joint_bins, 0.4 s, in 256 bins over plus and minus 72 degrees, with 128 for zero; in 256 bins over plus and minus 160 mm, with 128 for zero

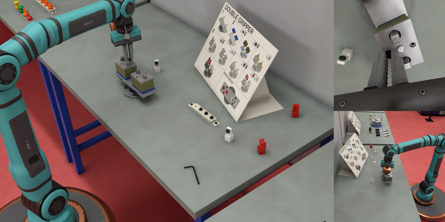R joints -16 -6 103 0 83 -63, 578 147 124, 0 0 -100, -98 19 0, 8. Base. Camera -164 -1333 1119, 41 67 -62, 82 -57 -8

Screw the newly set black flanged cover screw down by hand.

128 128 128 128 128 213 1 128 128 128
